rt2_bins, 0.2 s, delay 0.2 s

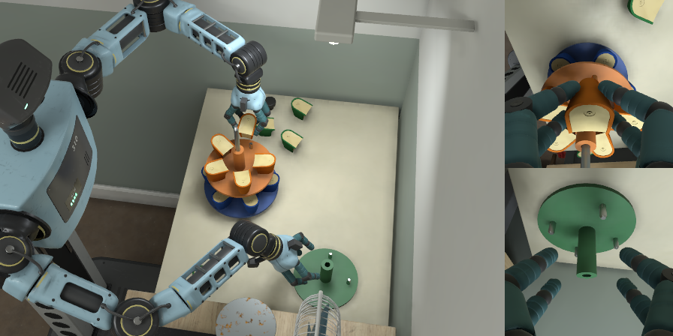R 640 -11 103, 58 17 -80, -29 96 0, 60, tips 19 -38 131, 19 38 131, -19 39 131, -19 -39 131. L 443 320 195, -2 -14 -99, 99 -11 -1, 16, tips 19 16 128, 19 -16 128, -19 -26 130, -19 26 131. Base. Camera 671 -664 1537, -12 53 -84, 99 16 -4

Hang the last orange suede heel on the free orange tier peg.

0 128 128 128 128 127 129 117 128 128 128 128 128 128 128 128 128 128 128 128 128 128 128 128 128 128 252 128 128 128 128 128 128 128 128 128 128 128 128 128 128 128
